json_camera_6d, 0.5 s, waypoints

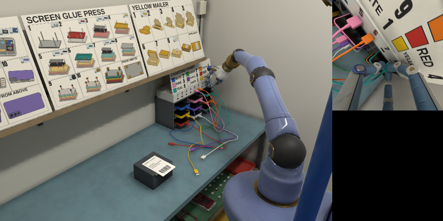R 249 -151 1577, -49 51 71, 34 -64 69, 8, tips 0 -14 145, 6 3 141, -12 10 146. Base. Camera 759, 0 -89 -45
{"arm": {"position": [0.249, -0.151, 1.577], "rotation": [-0.805, -0.576, -0.141, 0.339, -0.642, 0.688], "gripper": 0.008, "thumb": [0.000, -0.014, 0.145], "index": [0.006, 0.003, 0.141], "middle": [-0.012, 0.010, 0.146]}, "base": [0.000, 0.000, 0.000]}

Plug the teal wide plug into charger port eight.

{"arm": {"position": [0.248, -0.149, 1.574], "rotation": [-0.805, -0.576, -0.142, 0.338, -0.642, 0.688], "gripper": 0.000, "thumb": [0.000, -0.008, 0.142], "index": [0.008, 0.005, 0.142], "middle": [-0.006, 0.001, 0.141]}, "base": [0.000, 0.000, 0.000]}
